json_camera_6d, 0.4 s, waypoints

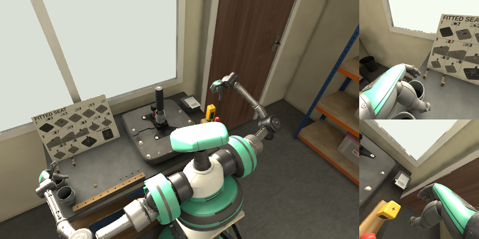R 235 -152 1382, 9 64 77, -40 -68 61, 55, tips 15 12 125, 21 82 126, 4 82 126, -13 83 122, -28 85 109. L -638 293 1165, 16 15 98, 96 21 -19, 80, tips 15 1 124, 24 -94 125, 7 -94 126, -10 -40 66, -22 -39 60. Base. Camera 1914, 2 -71 -71
{"right": {"position": [0.235, -0.152, 1.382], "rotation": [-0.912, 0.360, -0.197, -0.401, -0.681, 0.612], "gripper": 0.055, "thumb": [0.015, 0.012, 0.125], "index": [0.021, 0.082, 0.126], "middle": [0.004, 0.082, 0.126], "ring": [-0.013, 0.083, 0.122], "little": [-0.028, 0.085, 0.109]}, "left": {"position": [-0.638, 0.293, 1.165], "rotation": [0.238, -0.965, 0.110, 0.958, 0.214, -0.191], "gripper": 0.080, "thumb": [0.015, 0.001, 0.124], "index": [0.024, -0.094, 0.125], "middle": [0.007, -0.094, 0.126], "ring": [-0.010, -0.040, 0.066], "little": [-0.022, -0.039, 0.060]}, "base": [0.000, 0.000, 0.000]}

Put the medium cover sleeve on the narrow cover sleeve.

{"right": {"position": [0.235, -0.152, 1.382], "rotation": [-0.912, 0.360, -0.197, -0.401, -0.681, 0.612], "gripper": 0.056, "thumb": [0.015, 0.012, 0.125], "index": [0.021, 0.082, 0.126], "middle": [0.004, 0.082, 0.126], "ring": [-0.012, 0.083, 0.122], "little": [-0.028, 0.085, 0.109]}, "left": {"position": [-0.655, 0.309, 1.165], "rotation": [0.239, -0.965, 0.111, 0.958, 0.216, -0.186], "gripper": 0.080, "thumb": [0.015, 0.001, 0.124], "index": [0.024, -0.094, 0.125], "middle": [0.007, -0.094, 0.126], "ring": [-0.010, -0.040, 0.066], "little": [-0.021, -0.039, 0.059]}, "base": [0.000, 0.000, 0.000]}
